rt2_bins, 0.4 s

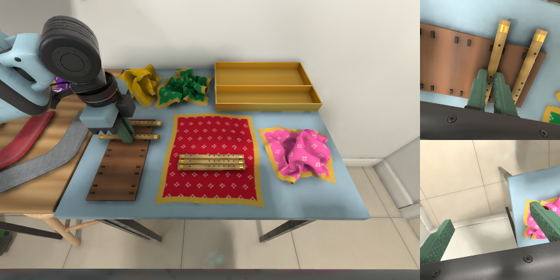R 337 -364 167, 0 0 -100, 0 100 0, 110. L 505 202 22, 1 -1 -100, 100 0 1, 12. Base. Head 0 54. Camera 245 0 364, 58 0 -81, 0 -100 0

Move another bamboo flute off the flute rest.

0 128 128 128 128 128 128 0 128 128 135 128 128 128 236 128 128 128 128 128
